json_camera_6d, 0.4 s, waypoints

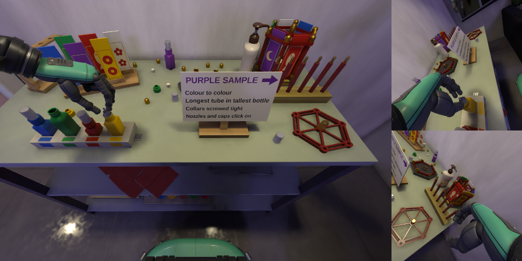R 526 -187 360, 0 62 78, -49 -68 54, 38, tips 15 20 124, 23 73 125, 6 73 125, -10 40 66, -21 39 60. L -241 -61 405, 11 63 77, -86 45 -24, 14, tips 15 -31 125, 24 -59 126, 6 -60 126, -10 -43 56, -22 -42 51. Base. Head 0 40. Camera 1220, 0 -61 -79
{"right": {"position": [0.526, -0.187, 0.360], "rotation": [-0.869, 0.385, -0.310, -0.495, -0.683, 0.538], "gripper": 0.038, "thumb": [0.015, 0.020, 0.124], "index": [0.023, 0.073, 0.125], "middle": [0.006, 0.073, 0.125], "ring": [-0.010, 0.040, 0.066], "little": [-0.021, 0.039, 0.060]}, "left": {"position": [-0.241, -0.061, 0.405], "rotation": [0.493, 0.637, -0.592, -0.863, 0.447, -0.238], "gripper": 0.014, "thumb": [0.015, -0.031, 0.125], "index": [0.024, -0.059, 0.126], "middle": [0.006, -0.060, 0.126], "ring": [-0.010, -0.043, 0.056], "little": [-0.022, -0.042, 0.051]}, "base": [0.000, 0.000, 0.000], "head": [0.000, 0.705]}

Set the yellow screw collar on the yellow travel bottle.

{"right": {"position": [0.526, -0.187, 0.360], "rotation": [-0.869, 0.385, -0.310, -0.495, -0.683, 0.538], "gripper": 0.038, "thumb": [0.015, 0.020, 0.124], "index": [0.023, 0.074, 0.125], "middle": [0.006, 0.073, 0.125], "ring": [-0.010, 0.039, 0.066], "little": [-0.021, 0.039, 0.059]}, "left": {"position": [-0.279, -0.114, 0.418], "rotation": [0.561, 0.618, -0.551, -0.823, 0.489, -0.289], "gripper": 0.043, "thumb": [0.015, -0.017, 0.124], "index": [0.024, -0.075, 0.126], "middle": [0.006, -0.076, 0.125], "ring": [-0.010, -0.042, 0.064], "little": [-0.021, -0.040, 0.057]}, "base": [0.000, 0.000, 0.000], "head": [-0.001, 0.705]}
